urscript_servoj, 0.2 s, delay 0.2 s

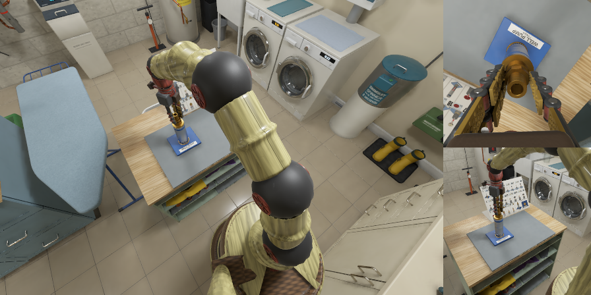R joints -26 26 23 73 0 58 149, 638 296 1042, 0 0 -100, -83 56 0, 36. Torso joints 258. Camera 44 185 1732, 48 -10 -87, -19 -98 0
servoj([-0.4490, 0.4564, 0.3994, 1.2655, 0.0055, 1.0144, 2.6053])
rq_move(186)
set_torso([0.258])

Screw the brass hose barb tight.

servoj([-0.4476, 0.4575, 0.3979, 1.2632, 0.0049, 1.0177, 2.8980])
rq_move(160)
